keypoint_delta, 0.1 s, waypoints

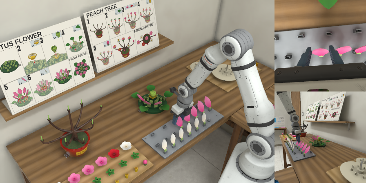R 219 1138 1171, -9 99 10, 76 1 64, 47. Camera 1188, 0 63 78, 100 -1 0

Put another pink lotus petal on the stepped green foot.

R500499500504501503496500498
